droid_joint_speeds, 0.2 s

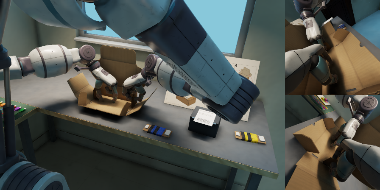R joints 44 38 -58 93 70 -51 -52, 619 -76 36, 22 -1 -98, 8 100 0, 0, tips 24 46 132, 28 64 135, 9 56 77. L joints 35 28 -42 88 67 -69 -53, 598 63 23, 1 0 -100, -11 99 0, 28, tips 21 -24 153, 22 -91 154, 9 -54 89. Torso joints 567. Base. Camera -349 -413 575, 86 26 -44, 31 -95 5

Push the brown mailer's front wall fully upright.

[0.00, 0.01, 0.00, 0.02, -0.01, 0.00, 0.01, 1.00, 0.000, 0.000, 0.000, 0.000, 0.000, 0.000, 0.000, 0.000, 0.000, 0.04, 0.06, 0.02, 0.19, 0.01, -0.11, 0.15, 0.71, 0.000, 0.020, 0.005, 0.001, -0.026, 0.004, 0.000, 0.001, 0.009, 0.000, 0.000, 0.000, 0.00]
